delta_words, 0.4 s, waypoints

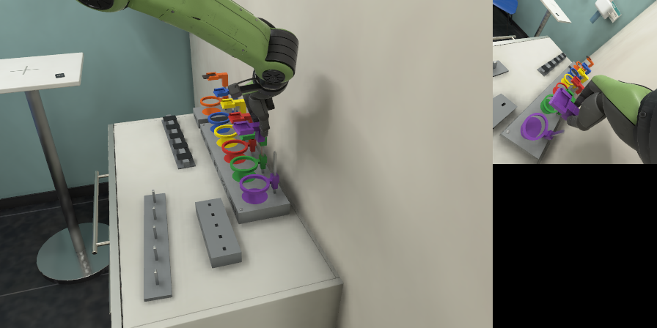R 30 404 767, 17 98 10, -36 -4 93, 5, tips 15 32 124, 16 60 125, 7 45 63, -11 43 56. Base. Camera 602, 0 54 84, 100 0 0

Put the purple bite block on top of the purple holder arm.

R right 31 down 2 near 8 tipaway 2 cw 4 tipright 6 close 5t501511497i502489496m500500500r500500500 B500500500
